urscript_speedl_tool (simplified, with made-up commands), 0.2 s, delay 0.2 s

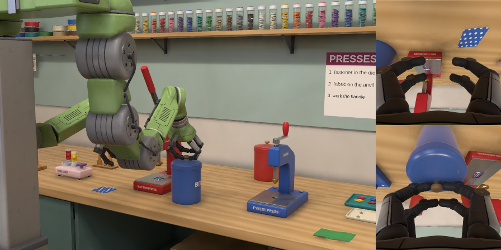R 2 353 1655, 20 87 46, -92 0 40, 16, tips 18 -19 130, 18 13 131, -18 7 129, -18 -7 129. L -241 390 1697, 26 88 39, -84 0 55, 46, tips 18 31 131, 18 -31 130, -18 -31 130, -18 31 130. Camera 511, 0 14 99, 100 0 0

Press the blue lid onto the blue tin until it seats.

right: speedl(in_tool([0.017, -0.001, 0.023, 0.00, 0.00, 0.00]), a=5)
right: rq_move(254)
right: set_thumb([0.000, 0.011, -0.004])
right: set_index([0.000, -0.011, -0.004])
right: set_middle([0.000, -0.014, -0.004])
right: set_ring([0.000, 0.014, -0.004])
left: speedl(in_tool([0.000, 0.000, 0.000, 0.00, 0.00, 0.00]), a=5)
left: rq_move(162)
left: set_thumb([0.000, 0.000, 0.000])
left: set_index([0.000, 0.000, 0.000])
left: set_middle([0.000, 0.000, 0.000])
left: set_ring([0.000, 0.000, 0.000])
